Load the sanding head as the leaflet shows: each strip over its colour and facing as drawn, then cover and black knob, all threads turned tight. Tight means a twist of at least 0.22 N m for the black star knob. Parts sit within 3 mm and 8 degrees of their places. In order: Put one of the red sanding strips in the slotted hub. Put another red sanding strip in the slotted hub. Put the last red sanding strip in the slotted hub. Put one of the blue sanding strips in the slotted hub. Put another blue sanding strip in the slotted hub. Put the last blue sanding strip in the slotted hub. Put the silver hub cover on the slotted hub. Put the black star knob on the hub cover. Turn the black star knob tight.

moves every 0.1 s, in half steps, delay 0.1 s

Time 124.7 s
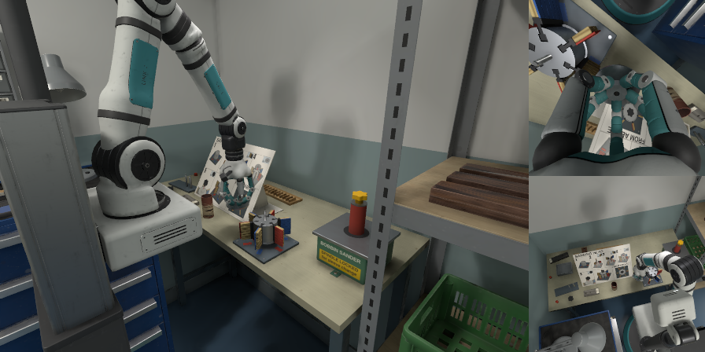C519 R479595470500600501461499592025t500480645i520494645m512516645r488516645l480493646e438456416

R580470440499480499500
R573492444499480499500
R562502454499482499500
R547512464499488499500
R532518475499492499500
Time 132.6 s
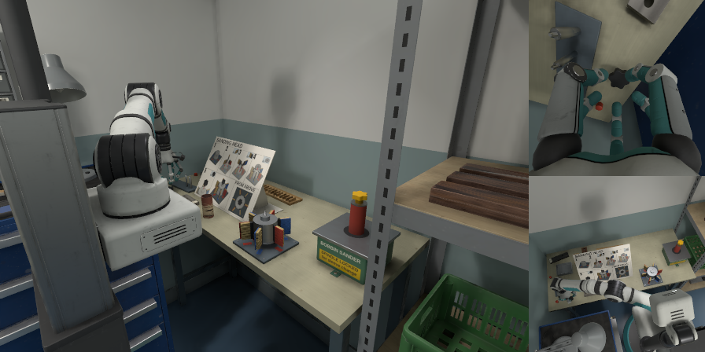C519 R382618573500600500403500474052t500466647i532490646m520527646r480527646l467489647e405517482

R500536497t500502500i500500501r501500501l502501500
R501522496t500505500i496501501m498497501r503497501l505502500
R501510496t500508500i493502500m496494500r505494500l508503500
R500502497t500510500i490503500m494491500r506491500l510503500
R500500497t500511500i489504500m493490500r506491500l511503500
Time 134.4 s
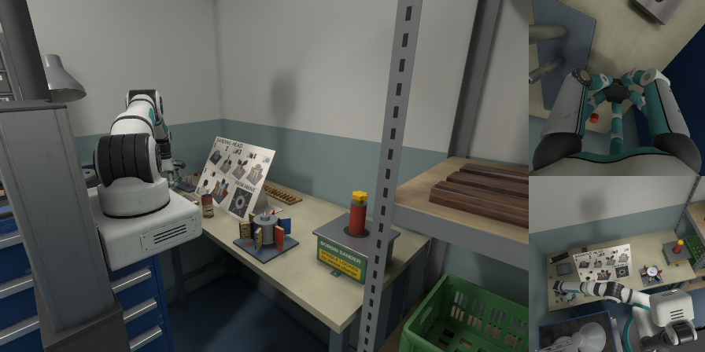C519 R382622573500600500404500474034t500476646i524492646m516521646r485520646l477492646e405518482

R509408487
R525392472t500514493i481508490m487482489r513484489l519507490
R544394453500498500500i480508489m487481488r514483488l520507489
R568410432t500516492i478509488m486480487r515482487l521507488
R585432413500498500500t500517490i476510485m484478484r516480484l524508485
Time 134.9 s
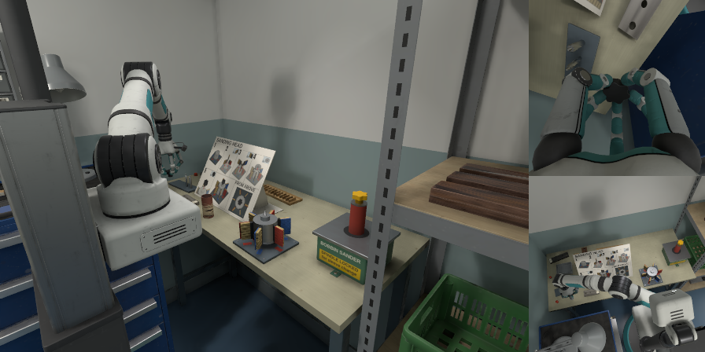C519 R391598564500600501404500473034t500476646i523492646m516521646r486520646l477493646e410493471

R595462402499496499500t500518490i475510484m483477483r517478484l525509484
R600484399499496499500r517479484
R600496399
R600498399499498499500
R601498397499496499500
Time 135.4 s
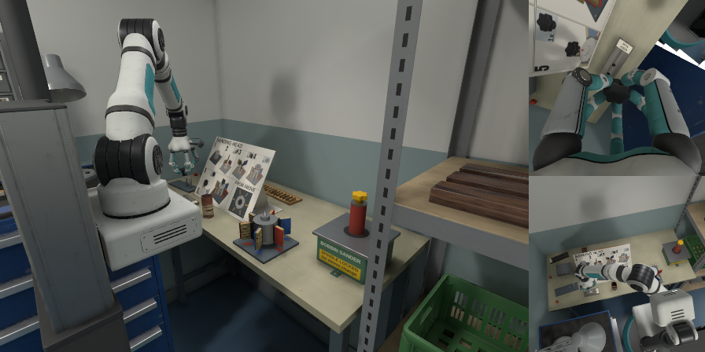C519 R417593538500600501405500470034t500476645i523492645m515521646r486520646l478493645e422472453

R601498397499496499500
R598498398499496499500
R598498398
R600498399499498499500
R600498399499496499500
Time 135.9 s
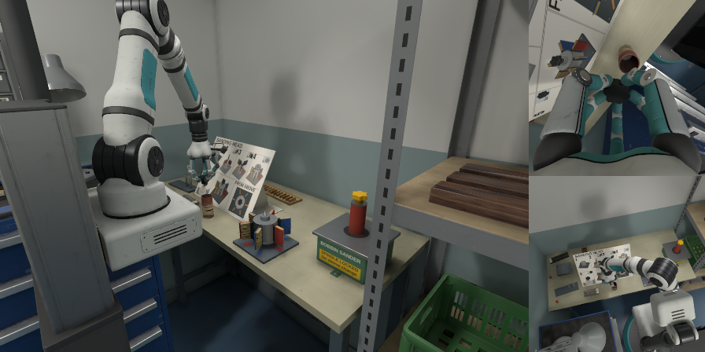C519 R443593511500600500406500467034t500476645i523492645m515521646r486520646l478493645e431462435

R600498399
R600498399499496499500
R600498399
R601498400499496499500i475511484m484476483l524508485
R600498402
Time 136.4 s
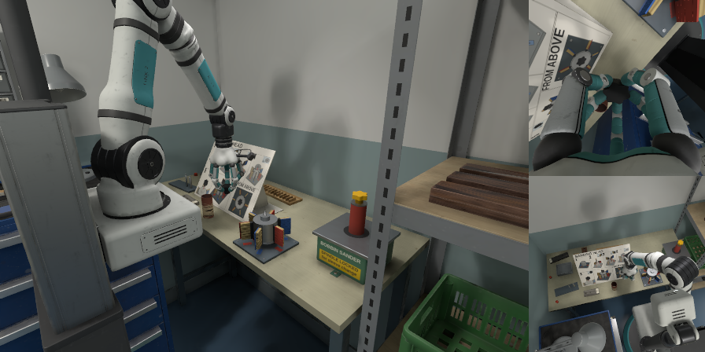C519 R470593484499600500407500464034t500476645i523492645m516521646r486520646l478493645e437457421

R599498403499496499500
R591498409
R581498417
R571498432500498497500
R557498444
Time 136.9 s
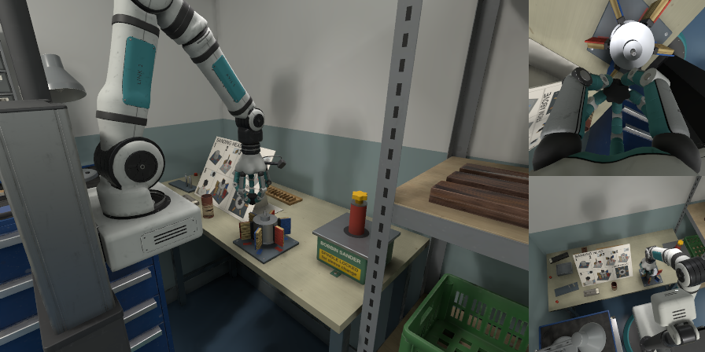C519 R492593461499600501407500462034t500476645i523492646m516521646r486520646l478493645e441456413

R540498461499498499500
R528498474
R516498485
R507498493
R503498497
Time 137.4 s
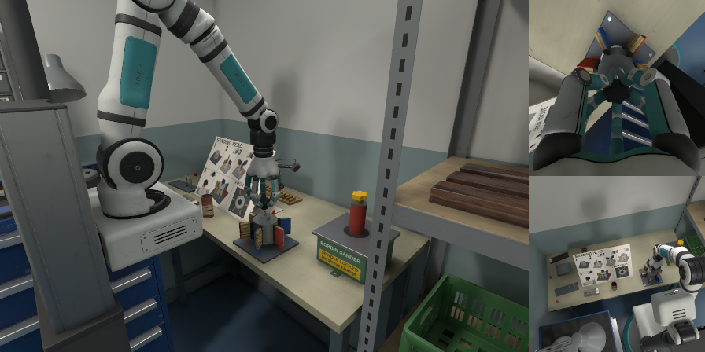C519 R499593455500600500408500461034t500476645i523492646m516521646r486520646l478493645e443457412

hold
Ri475512484m483476482r518479484l524508486
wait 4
R499500499
R499502499
hold
hold
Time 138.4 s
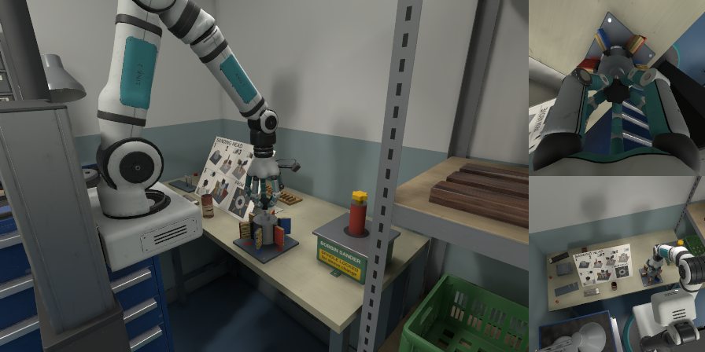C519 R499593455500600500408500461034t500476645i523492646m516521646r486520646l478493645e443457412

hold
R500500497501500499500
R501502499501500496500
R503504497
R501506499
R500508497i475513483m482476482l523507486
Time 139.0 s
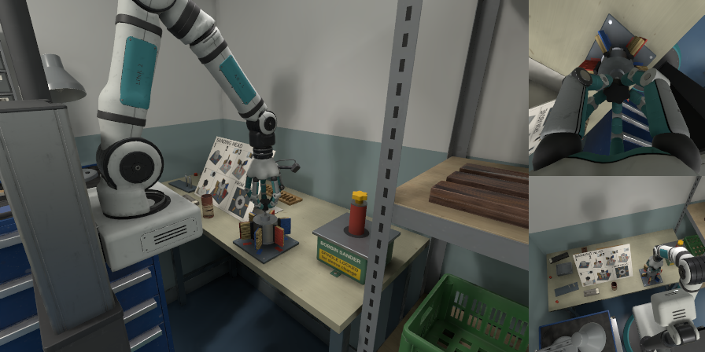C519 R499594455502600500408502461034t500476645i523492646m516521646r486520646l478493645e443457413

R500508497
R500506497
R500506497501500499500
R501508499
R501508499
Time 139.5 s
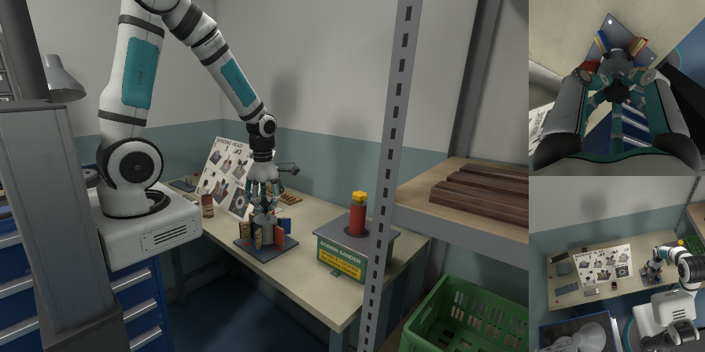C519 R499597455502600501408502461034t500476645i523492645m515521646r486520646l478493645e445457414

R501506499
R501504499
R501502499
hold
hold
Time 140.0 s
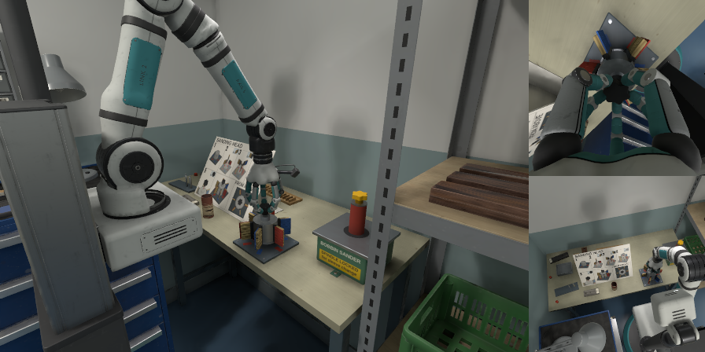C519 R499598455502600501408502461034t500476645i523492645m515521645r486520646l477493645e446458415

R500500497500512500500
R500502497500532500500
R500502497501560499500m484475482l523508487
R500502497501586499500
R500502497501600499500
R500502497500602500500
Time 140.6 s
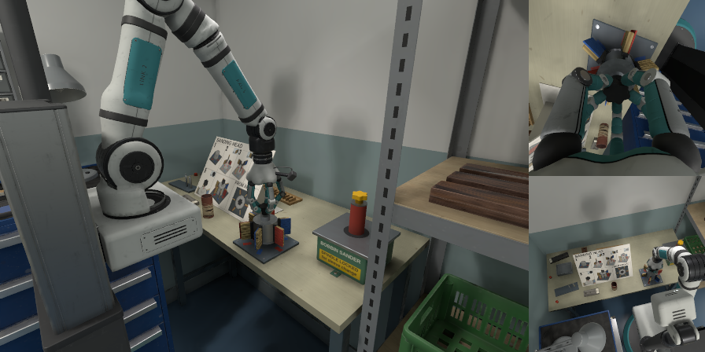C519 R499598455502600500401502510034t500476645i523492645m515521645r486520646l477493646e446458415

R498502496500604500500
R498502496500606500500
R498502496500606500500
R498502496500608500500
R498502496500608500500
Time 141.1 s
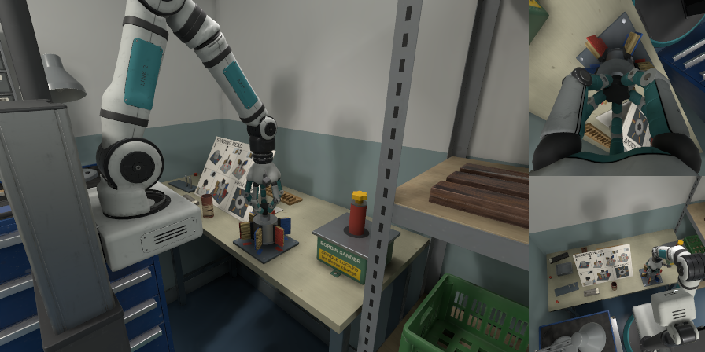C519 R499598455501600499451502587034t500476645i523492645m515521645r486520646l477493646e446458415

R498502496500610500500
R498502496500612500500
R498502496499612501500
R498502496499612501500
R498502496499612501500
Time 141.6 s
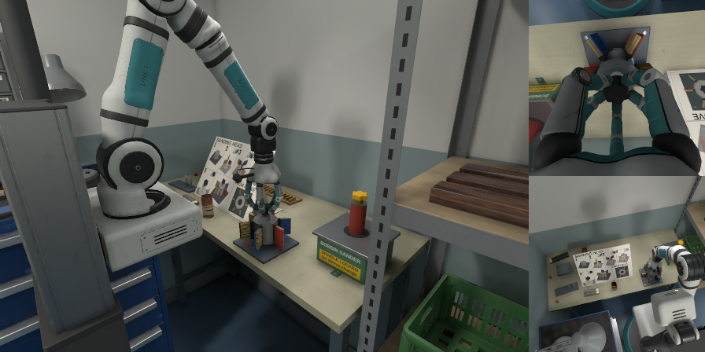C519 R499598455499600499547501588034t500476645i523492645m516521645r486520646l477493646e447458415

R497502497500612500500
R497502497500614500500
R497502497499614501500
R499502499500612503500
R499502499501612501500
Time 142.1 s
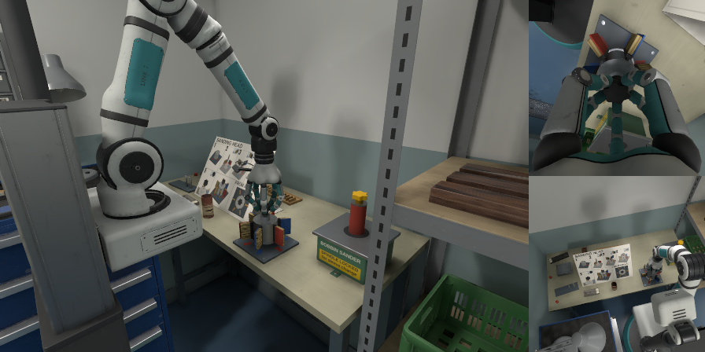C519 R499598455498600500600502505034t500476645i523492645m516521645r486520646l477493646e447458415

R500502497500612500500
R500502497500610500500
R499502499501608501500
R500502497501608501500
R500502497501606501500i475513483l522507487
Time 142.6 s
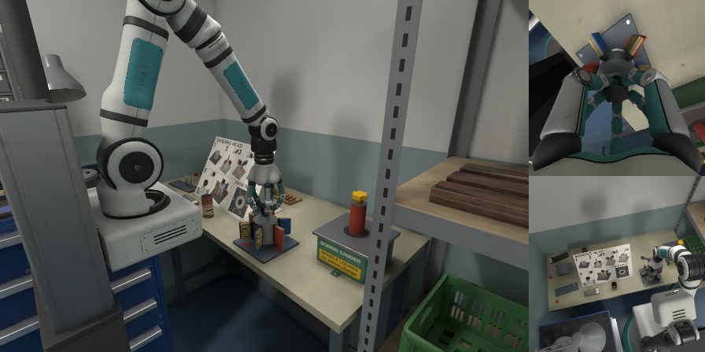C519 R499598455499600502558502418034t500476645i523492645m516521645r486520646l477493646e446458415

R500502497501604501500
R500502497501604501500
R500502497500604500500
R500502497500602500500
R500502497501582499500
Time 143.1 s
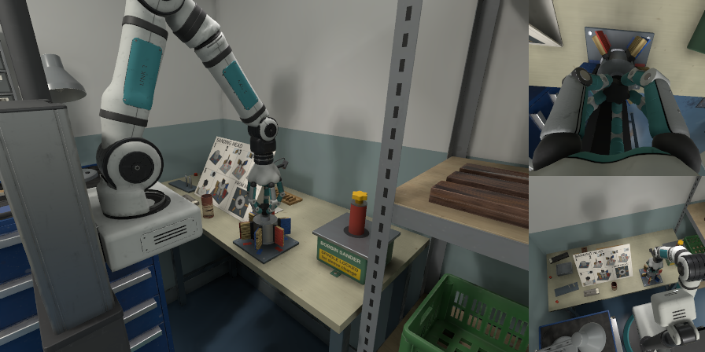C519 R499598455501600501467502406034t500476645i523492645m516521645r486520646l477493646e446458415

R500502497503554500500
R500502497501528501500
R500502497500512500500
hold
hold
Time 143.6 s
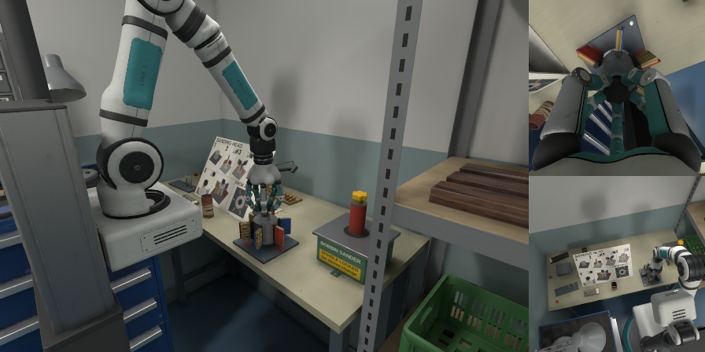C519 R499598455501600501436502423034t500476645i523492645m516521645r486520646l477493646e446458415

Rt501516492i477511486m484478485r517481486l520506490
R500500497t500507497i489506495m493489495r508491495l509503496
R500502497t500499500i499500500m500499500r500499500l501500500
R500504497500498500500i501500500m501500500r500501500l499500500
R500504497500486500500m500500499
R501504499501470501500t500500499i501500499m500500499r500501499l500500499
R500502497501440501500t500498500i501500500m501501500r500501500l499500500
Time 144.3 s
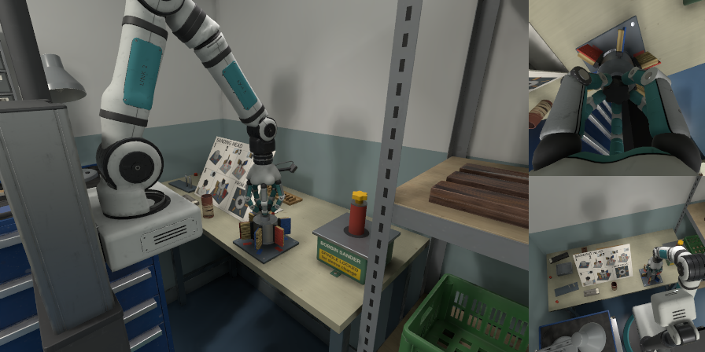C519 R499599455501600501445502417038t500474646i525491646m517523646r484522646l475492646e446458415

R500500497501412499500t500494500i506498500m503504500r497505500l494498500
R500498497501398499500t500493501m504505501r497506500l492498500
R500498497500394500500i505499501m503504501r497505500l492498500
R500498500500394500500m501501501l496499501
R500498500500394500500r499501500l499500500
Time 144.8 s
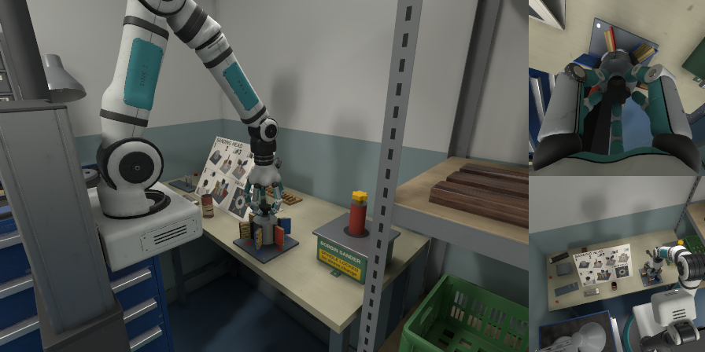C519 R499599455499600502531502405052t500467646i531490646m520527646r480528646l467489646e447458415

R499498499500394500500t500499500i501500500l501500500
R500498497500394500500
R500498497500394500500
R500498497500392500500m500501500
R499498499500392500500
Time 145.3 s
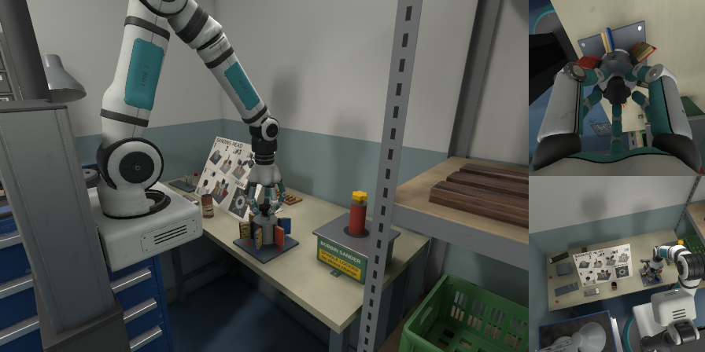C519 R499598455498600500596502473052t500466646i532490646m520527647r480528646l468489646e447458415

R497500497500390500500
R498500496500390500500
R500498497500390500500
R500498497500390500500
R500498497500390500500
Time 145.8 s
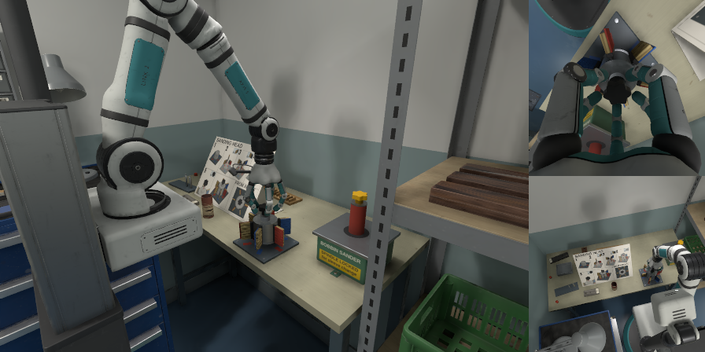C519 R499598455499600499573502568053t500466646i532490646m520528647r480528646l468489646e447458416

R500498497500390500500
R500498497500388500500
R500500497500388500500
R500498497500392500500
R500498497500394500500
